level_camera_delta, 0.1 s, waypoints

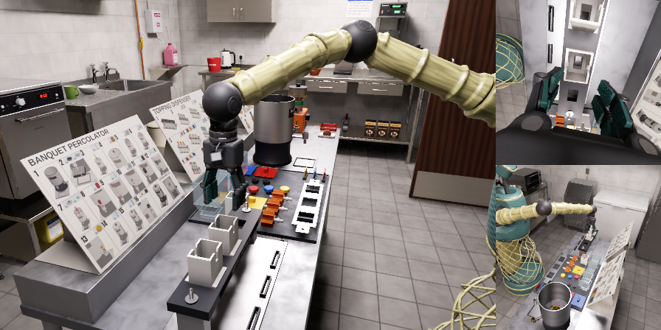R -55 381 724, 0 100 -1, -91 0 42, 64. Base. Camera 614, 0 38 93, 100 0 0

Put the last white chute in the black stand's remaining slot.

R499490531500518499500 B500500501
